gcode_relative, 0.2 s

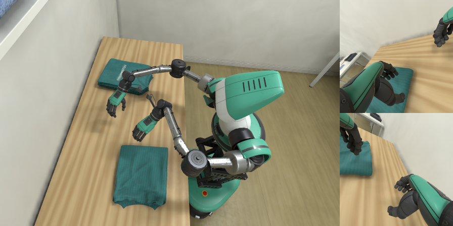R 669 -238 126, 2 12 -99, 76 65 9, 54, tips 15 12 124, 21 81 125, 4 82 125, -13 82 121, -28 84 109. L 559 -72 135, 13 -3 -99, -87 -49 -10, 54, tips 15 -12 124, 21 -81 125, 4 -82 125, -12 -82 122, -28 -84 109. Base. Camera 640 551 1134, -21 -58 -79, -97 21 11

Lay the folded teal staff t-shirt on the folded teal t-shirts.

T1 G91 G1 X0.0 Y0.0 Z0.0 A0.0 B0.0 C0.0 S54.0
T2 G91 G1 X0.0 Y0.0 Z0.0 A0.0 B0.0 C0.0 S54.6
M100 (base) -17.4 -39.6 4.9
